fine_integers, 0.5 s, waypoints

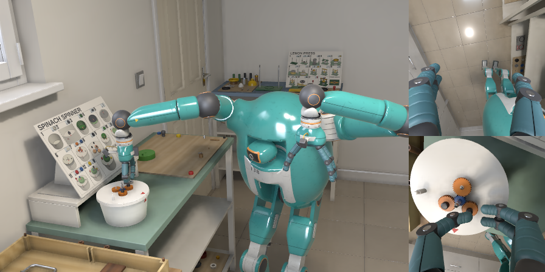R 535 -366 128, 1 -1 -100, -83 -55 -1, 12, tips 0 -16 129, 12 14 131, -12 13 130. L 390 260 234, 0 0 -100, 0 -100 0, 126, tips 0 75 145, 12 -74 147, -12 -74 147. Base. Camera 1535 647 775, -78 -52 -33, -54 84 -5
53454,-36633,12751,27647,-14892,275,1240,0,-1557,12934,1152,1444,13082,-1152,1344,13017,39031,25980,23422,31411,6,3,12610,0,7513,14545,1152,-7402,14656,-1151,-7403,14656,0,0,0

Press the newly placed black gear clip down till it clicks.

53323,-36908,11172,27642,-14898,269,1260,0,-1610,12946,1152,1515,13129,-1152,1372,13033,39036,25972,23413,31412,8,-1,12610,0,7513,14545,1151,-7402,14656,-1152,-7403,14656,2,-1,1
